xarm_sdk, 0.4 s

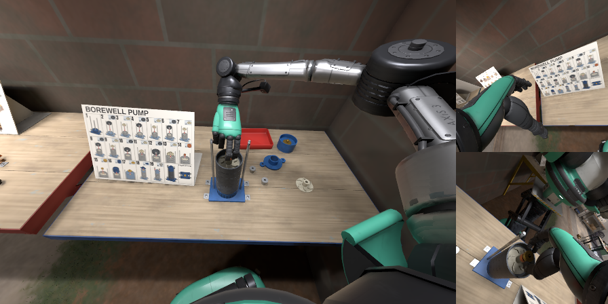R 430 -157 973, -2 8 -100, -96 28 4, 28, tips 16 25 124, 25 68 125, 6 68 126, -10 43 56, -22 42 51. L 426 247 1210, 0 0 -100, -100 0 0, 96, tips 15 12 123, 21 -106 124, 4 -106 125, -13 -107 122, -28 -104 102. Base. Head -20 40. Camera 129 -29 1309, 64 -26 -72, -34 -94 4
right.set_servo_cartesian([430.0, -157.2, 972.9, 177.6, 4.3, -106.7])
right.set_gripper_position(248)
right.move_thumb(15.9, 24.8, 123.9)
right.move_index(25.1, 67.8, 125.2)
right.move_middle(6.2, 67.7, 125.6)
right.move_ring(-10.2, 42.6, 56.1)
right.move_little(-22.1, 41.7, 51.1)
left.set_servo_cartesian([426.1, 246.9, 1209.9, -179.8, 0.1, -90.0])
left.set_gripper_position(850)
left.move_thumb(15.1, 12.0, 123.1)
left.move_index(21.1, -105.7, 124.2)
left.move_middle(4.0, -106.2, 125.3)
left.move_ring(-12.5, -106.9, 121.5)
left.move_little(-28.1, -104.4, 102.2)
base.move(0.0, 0.0, 0.0)
head.move(-20.0, 40.1)

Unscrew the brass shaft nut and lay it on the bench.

right.set_servo_cartesian([428.4, -156.7, 973.7, 177.5, 4.3, -160.3])
right.set_gripper_position(247)
right.move_thumb(15.5, 24.7, 124.4)
right.move_index(24.2, 68.4, 125.2)
right.move_middle(6.2, 68.0, 125.5)
right.move_ring(-10.1, 40.7, 63.7)
right.move_little(-21.2, 39.8, 57.4)
left.set_servo_cartesian([425.6, 246.9, 1210.1, -179.8, 0.1, -89.9])
base.move(0.2, 0.0, 0.0)
